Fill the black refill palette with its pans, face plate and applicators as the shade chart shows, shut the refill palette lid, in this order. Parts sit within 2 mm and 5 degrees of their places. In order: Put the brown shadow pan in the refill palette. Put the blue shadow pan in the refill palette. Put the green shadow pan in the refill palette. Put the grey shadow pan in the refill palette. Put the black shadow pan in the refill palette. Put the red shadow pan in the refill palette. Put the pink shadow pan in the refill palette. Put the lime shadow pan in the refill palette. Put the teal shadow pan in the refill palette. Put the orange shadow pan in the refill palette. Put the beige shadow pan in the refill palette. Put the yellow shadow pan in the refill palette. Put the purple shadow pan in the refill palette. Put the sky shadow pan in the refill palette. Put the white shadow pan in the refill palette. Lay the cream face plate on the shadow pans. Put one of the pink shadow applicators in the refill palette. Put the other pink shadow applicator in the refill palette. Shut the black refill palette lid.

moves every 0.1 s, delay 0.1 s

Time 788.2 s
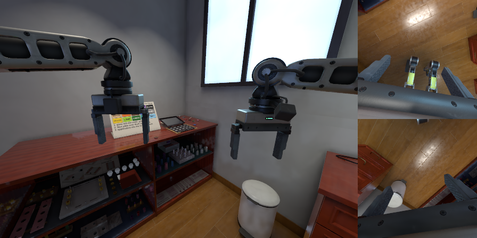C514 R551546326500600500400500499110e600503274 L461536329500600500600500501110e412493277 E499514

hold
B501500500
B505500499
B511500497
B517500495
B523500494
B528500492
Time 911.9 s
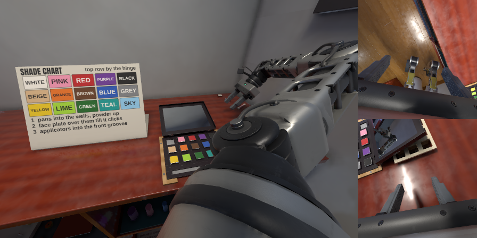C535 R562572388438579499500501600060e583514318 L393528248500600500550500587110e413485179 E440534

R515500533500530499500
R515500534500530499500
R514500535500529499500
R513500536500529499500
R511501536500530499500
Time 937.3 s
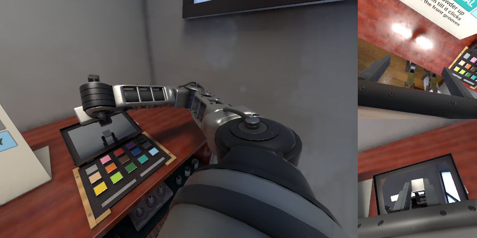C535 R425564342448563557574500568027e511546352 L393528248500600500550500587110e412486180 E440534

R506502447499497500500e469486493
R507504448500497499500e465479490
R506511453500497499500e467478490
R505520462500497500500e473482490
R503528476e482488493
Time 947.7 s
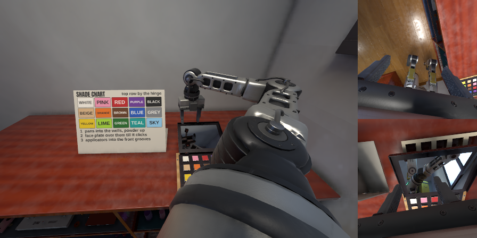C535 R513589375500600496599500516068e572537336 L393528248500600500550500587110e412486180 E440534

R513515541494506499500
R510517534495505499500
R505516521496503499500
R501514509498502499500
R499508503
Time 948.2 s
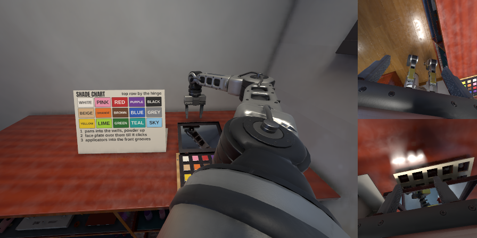C535 R520597395501599483600500506068e559536344 L393528248500600500550500587110e413486180 E440534

hold
hold
hold
hold
R499505497498500500500
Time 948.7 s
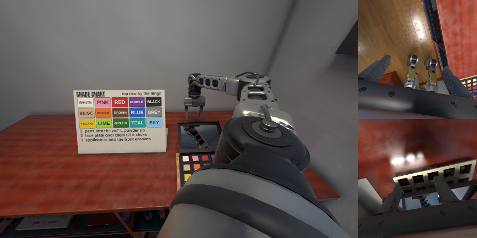C535 R520599395501598483600500505068e558536345 L393528248500600500550500587110e412486180 E440534

R499512494496500500500
R500519492495501500500
R501522491494501500500
R500521491495500500500
R500518492
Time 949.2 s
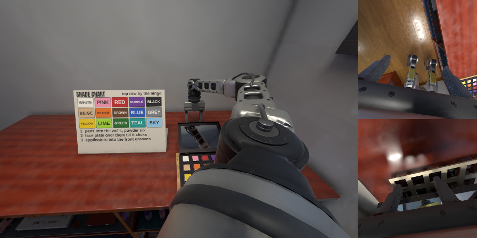C535 R520607392501597475600500504068e556536346 L393528248500600500550500587110e412486180 E440534

R501512495
R500507497
hold
hold
R500500500500500500460
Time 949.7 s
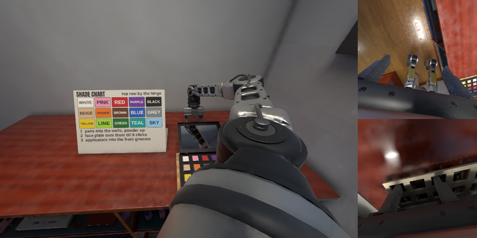C535 R520613390501596474600500504068e556537346 L393528248500600500550500587110e412486180 E440534

R500500500500500500460
R500500500500500500460
R500500500500500500490
R500500500500500500490
R500500500500500500490
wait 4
R500499501
R500497502
R500496502
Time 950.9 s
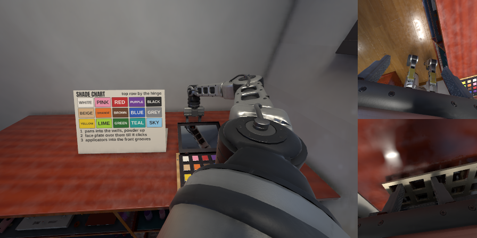C535 R520613390501596474600500504057e556537346 L393528248500600500550500587110e412486180 E440534

R500497501
hold
R500499501
hold
hold
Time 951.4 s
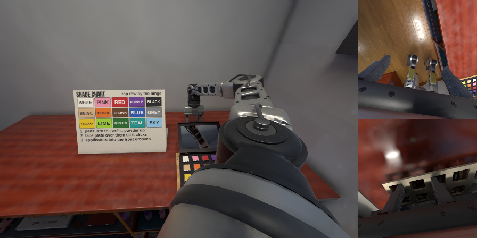C535 R520611390501596474600500504057e555537346 L393528248500600500550500587110e412486180 E440534

R505500500
R511500501
R519499502
R526499503
R531499502
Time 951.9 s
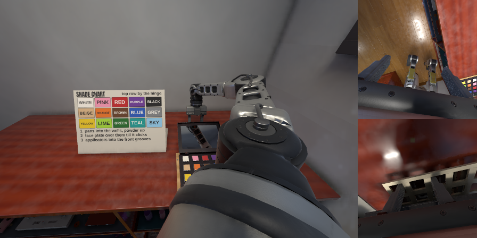C535 R524611391501596474600500504057e557537345 L393528248500600500550500587110e412486180 E440534

R533500502
R534500502
R534499502e511503493 Le500500500
R534499502
R533500501
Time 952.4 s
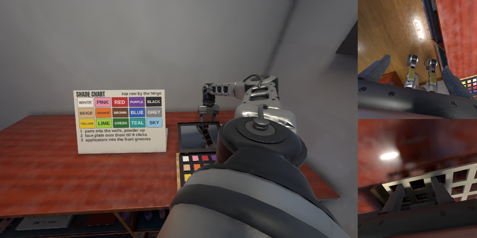C535 R542611392501596474600500504057e564536342 L393528248500600500550500587110e412486180 E440534

R534500501
R534499502
R533499502
R533499502
R533499502
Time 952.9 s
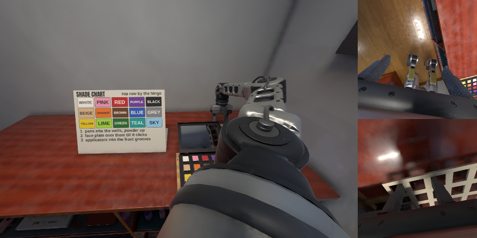C535 R561611393501596474600500504057e568537339 L393528248500600500550500587110e412486180 E440534

R530500501
R522500501
R513499501
R506499501
hold
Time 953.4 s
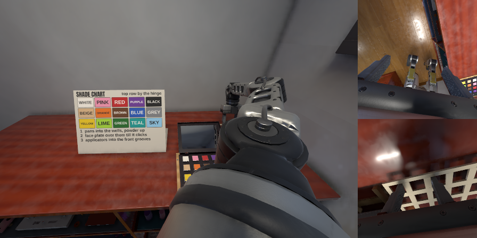C535 R574611394501596474600500504057e567537340 L393528248500600500550500587110e412486180 E440534

hold
hold
R500496495
R501492488499500500500
R504485479
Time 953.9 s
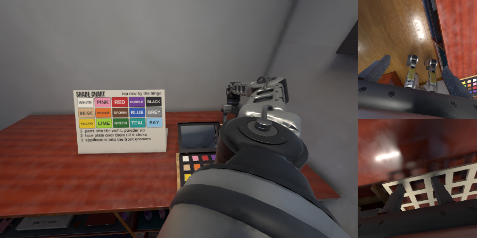C535 R575610392501596474600500505057e568536339 L393528248500600500550500587110e413486180 E440534

R505480473e532494469
R505481469e531494466
R503486467e526493468
R502491462e525493464
R501495458
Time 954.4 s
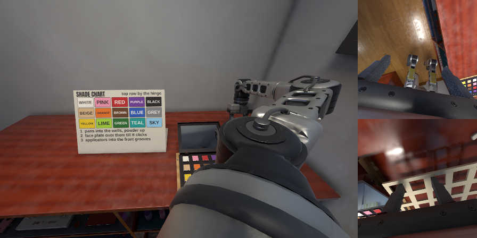C535 R577601377502596474600500505057e584533323 L393528248500600500550500587110e412486180 E440534

R500498457
R500500459500500500500
R498500465
R496500470e508497476
R492501474e506500480
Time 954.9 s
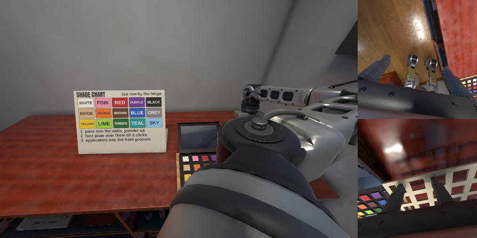C535 R577601355502597474600499504057e594529303 L393528248500600500550500587110e412486180 E440534

R489501476
R486501479
R483501482
R480501485
R477502487e501502498
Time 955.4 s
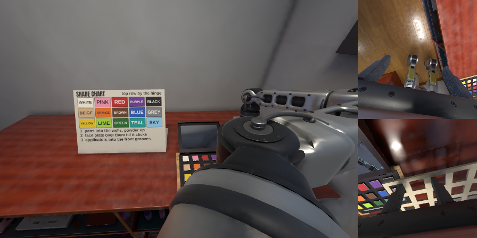C535 R569601344502597474600500504057e596527295 L393527248500600500550500587110e413486180 E440534

R474502491
R470502494
R464502496
R459503496e495505521
R456503497e491508528
